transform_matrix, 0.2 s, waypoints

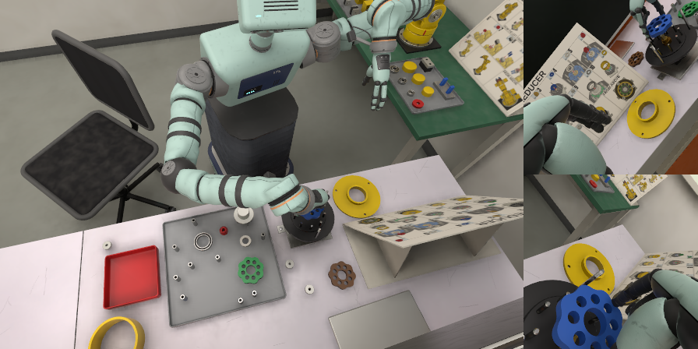R 619 -90 140, 1 0 -100, 8 100 0, 43, tips 13 2 105, 13 77 107, 5 38 53. L 419 210 241, 0 0 -100, -94 33 0, 81, tips 13 10 103, 18 -89 104, 3 -90 105. Base. Camera 827 -345 832, -45 23 -86, 45 90 1
right matrix: -0.996 0.085 0.009 0.619 0.085 0.996 0.001 -0.090 -0.009 0.001 -1.000 0.140; gripper: 0.043; thumb: 0.013 0.002 0.105; index: 0.013 0.077 0.107; middle: 0.005 0.038 0.053
left matrix: -0.335 -0.942 0.004 0.419 -0.942 0.335 -0.003 0.210 0.002 -0.004 -1.000 0.241; gripper: 0.081; thumb: 0.013 0.010 0.103; index: 0.018 -0.089 0.104; middle: 0.003 -0.090 0.105
base: 0.000 0.000 0.000

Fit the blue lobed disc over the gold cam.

right matrix: -0.999 0.050 0.008 0.617 0.050 0.999 0.000 -0.085 -0.008 0.001 -1.000 0.117; gripper: 0.028; thumb: 0.014 0.020 0.106; index: 0.014 0.059 0.107; middle: 0.005 0.038 0.052
left matrix: -0.335 -0.942 0.004 0.419 -0.942 0.335 -0.003 0.210 0.001 -0.004 -1.000 0.241
